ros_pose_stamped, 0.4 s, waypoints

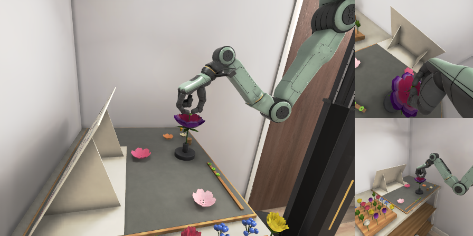R 597 172 198, -1 0 -100, 93 38 -1, 0, tips 22 41 129, 25 66 131, 8 52 85, -13 49 75. Base. Camera 577 836 391, 9 -95 -31, -99 -13 9
pose: {position: {x: 0.5967, y: 0.1722, z: 0.1977}, orientation: {x: -0.557, y: -0.830, z: 0.003, w: 0.003}}
gripper: {position: 0.0000}
thumb: {thumb_x: 0.0222, thumb_y: 0.0406, thumb_z: 0.1288}
index: {index_x: 0.0251, index_y: 0.0664, index_z: 0.1308}
middle: {middle_x: 0.0083, middle_y: 0.0524, middle_z: 0.0852}
ring: {ring_x: -0.0133, ring_y: 0.0488, ring_z: 0.0754}
base: {forward: 0.0000, left: 0.0000, turn_left: 0.000}

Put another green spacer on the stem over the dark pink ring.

pose: {position: {x: 0.5974, y: 0.1723, z: 0.1923}, orientation: {x: -0.559, y: -0.829, z: 0.003, w: 0.001}}
thumb: {thumb_x: 0.0223, thumb_y: 0.0428, thumb_z: 0.1279}
index: {index_x: 0.0255, index_y: 0.0636, index_z: 0.1292}
middle: {middle_x: 0.0083, middle_y: 0.0524, middle_z: 0.0851}
ring: {ring_x: -0.0133, ring_y: 0.0487, ring_z: 0.0759}
base: {forward: -0.0004, left: 0.0000, turn_left: 0.000}
